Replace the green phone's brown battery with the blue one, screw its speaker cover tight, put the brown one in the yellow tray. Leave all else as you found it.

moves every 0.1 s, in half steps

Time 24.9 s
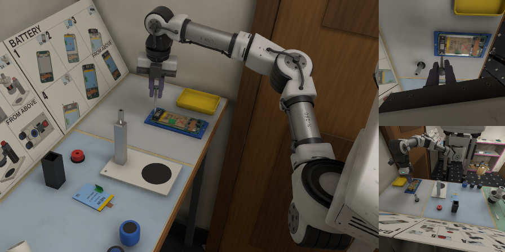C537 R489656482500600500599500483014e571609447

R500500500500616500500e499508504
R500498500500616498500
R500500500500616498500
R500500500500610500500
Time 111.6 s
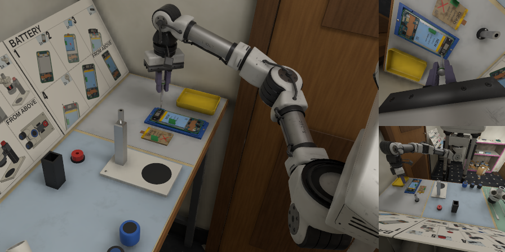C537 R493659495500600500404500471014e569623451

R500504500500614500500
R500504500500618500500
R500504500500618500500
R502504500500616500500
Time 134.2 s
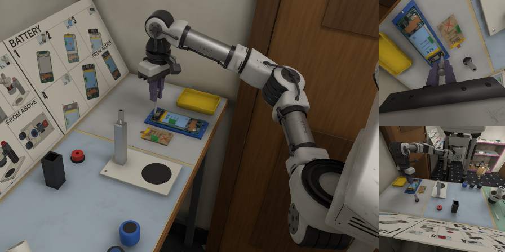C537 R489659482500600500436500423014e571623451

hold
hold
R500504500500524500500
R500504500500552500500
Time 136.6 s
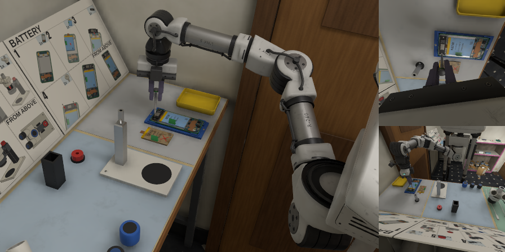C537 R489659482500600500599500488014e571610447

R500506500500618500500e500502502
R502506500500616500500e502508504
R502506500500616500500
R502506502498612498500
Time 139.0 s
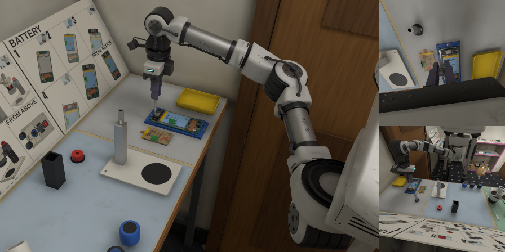C537 R489657482500600500516500599014e571618450

R500500500500382500500
R500500500500382500500
R500500498498384500500
R500498500500384498500
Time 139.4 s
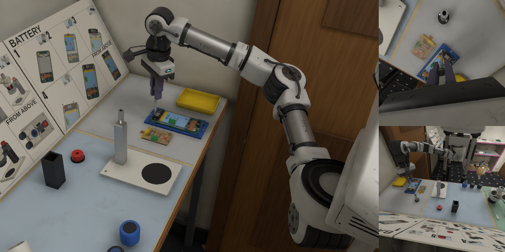C537 R489657482500600500436500577014e571621451

R498498500500384500500
R500500500500384500500e500490498
R502500500500384500500
R502498500500384500500
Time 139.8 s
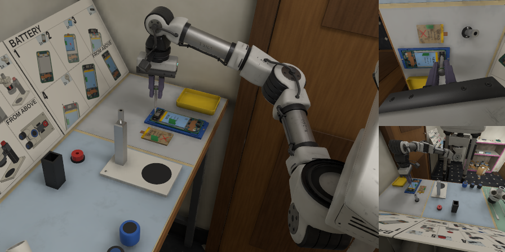C537 R489657482500600500400500502014e571620451

R498500500500384500500
R498500500500388500500
R500500500500410498500
R502498500500438498500
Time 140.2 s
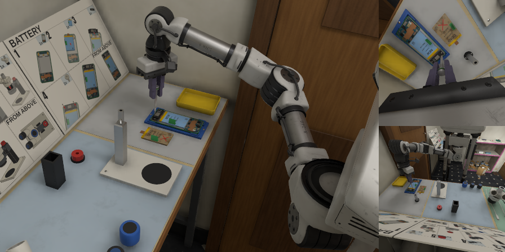C537 R489657482500600500427500431014e570623451

R500500500500468500500
R500500500500488500500
hold
hold
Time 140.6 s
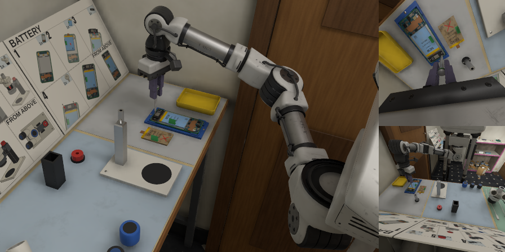C537 R489657482500600500438500421014e570623451

hold
R500508502
R500514502
R500516500
R500512500500504502500
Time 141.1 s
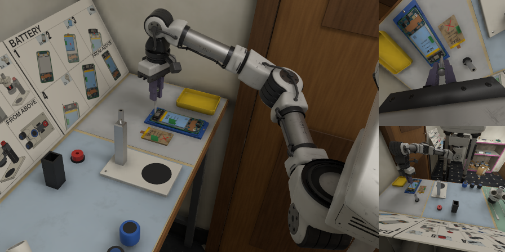C537 R489659482500600500438500421014e570624452

R500508500500524502500
R500504500500548500500
R498504500500580498500
R500504500500604500500
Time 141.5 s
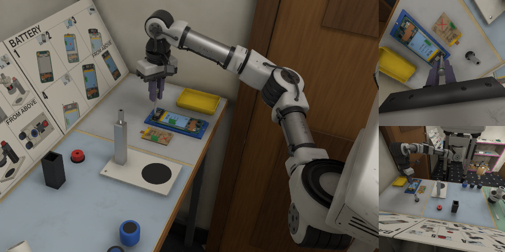C537 R489659482500600500416500446014e570623452

R500504500500614500500
R500504500500616500500
R500504500500616498500
R500504500500618500500
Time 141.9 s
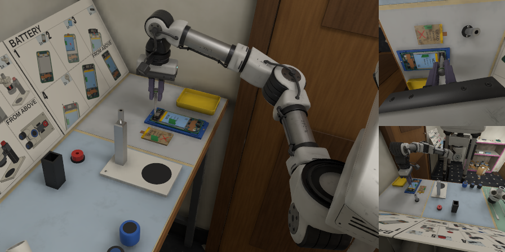C537 R489659482500600500404500527014e571621451

R502506500500618500500
R502506500500616500500
R500506500500616498500
R500506500500618498500
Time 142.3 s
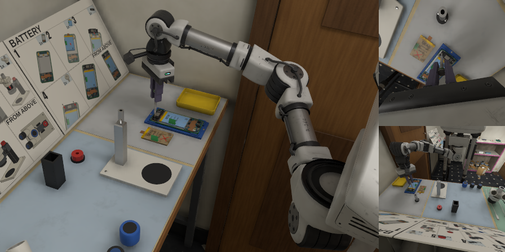C537 R489659482499600500456500590014e572618450

R500506500500618498500
R500506500500618500500
R502506500500616500500
R500506500500616498500
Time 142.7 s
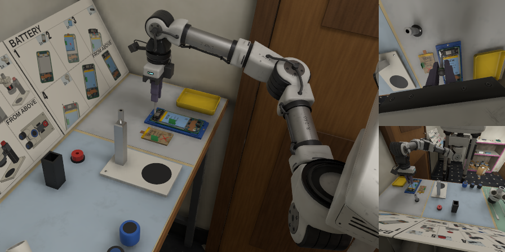C537 R489659482499600500539500592014e572615449

R500506500500618498500
R500506500500618498500
R502506500500618500500
R500506500500618500500e500494498
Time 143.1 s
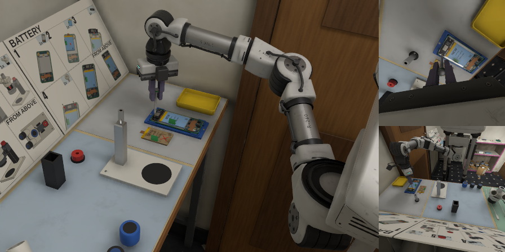C537 R489659482499600500595501532014e572611448

R500506500500616498500
R500506500500616498500e498492496
R500506500500618498500e500506502
R502506500500618500500
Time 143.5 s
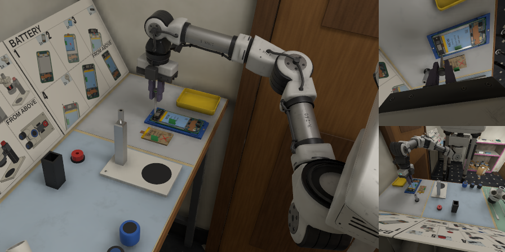C537 R489659482500600500586501450014e572611447

R502506500500616500500e502494498
R500506500500612498500
R500506500498590498500
R500504500498564500500
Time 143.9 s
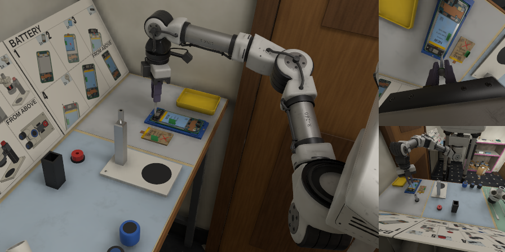C537 R489659482500600500527500404014e571608446

R502498500500536500500
R500490500500510498500
R500488500500478498500
R500494500500450500500
